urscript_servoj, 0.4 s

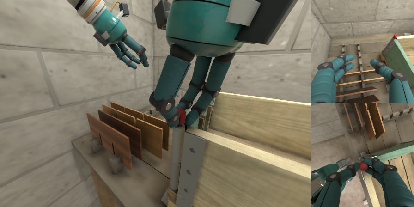R joints 96 28 -67 116 -99 85 -52, 327 92 1004, 15 24 -96, 93 -35 6, 7, tips 0 -12 145, 12 11 147, -12 13 146. L joints 101 103 -91 134 -115 43 -36, 477 287 1081, 71 -19 -68, -27 -96 -1, 38, tips 0 28 145, 12 -27 146, -12 -27 146. Torso joints 481. Base. Head 31 21. Camera 187 49 1076, 80 49 -35, 52 -85 0
servoj([1.6709, 0.4901, -1.1620, 2.0252, -1.7354, 1.4769, -0.9133]) # right
rq_move(241) # right
set_thumb([0.000, -0.012, 0.145]) # right
set_index([0.012, 0.011, 0.147]) # right
set_middle([-0.012, 0.013, 0.146]) # right
servoj([1.7683, 1.7921, -1.5817, 2.3309, -2.0003, 0.7523, -0.6352]) # left
rq_move(179) # left
set_thumb([0.000, 0.028, 0.145]) # left
set_index([0.012, -0.027, 0.146]) # left
set_middle([-0.012, -0.027, 0.146]) # left
set_torso([0.481])
set_base([0.000, 0.000, 0.0000])
set_head([0.5492, 0.3590])

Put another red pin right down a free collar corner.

servoj([1.6692, 0.4909, -1.1633, 2.0255, -1.7359, 1.4760, -0.9134]) # right
rq_move(224) # right
set_thumb([0.000, -0.017, 0.145]) # right
set_index([0.012, 0.016, 0.146]) # right
set_middle([-0.012, 0.017, 0.146]) # right
servoj([1.7693, 1.7924, -1.5807, 2.3310, -1.9992, 0.7530, -0.6358]) # left
rq_move(180) # left
set_thumb([0.000, 0.027, 0.145]) # left
set_base([0.000, 0.000, -0.0005])
